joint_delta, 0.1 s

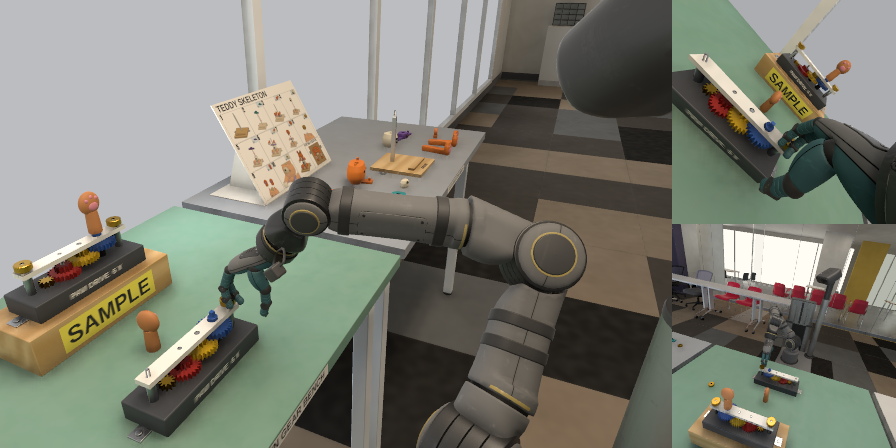R joints 111 47 123 114 -52 60 23, 426 -88 94, 1 -1 -100, 100 -2 1, 42, tips 13 11 105, 21 71 105, 4 62 104. Torso joints 315. Base. Camera 39 429 548, 37 -82 -44, -91 -41 0

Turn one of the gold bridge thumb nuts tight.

R485488492497503494507504t500500500i499500500m503509502 B500500500
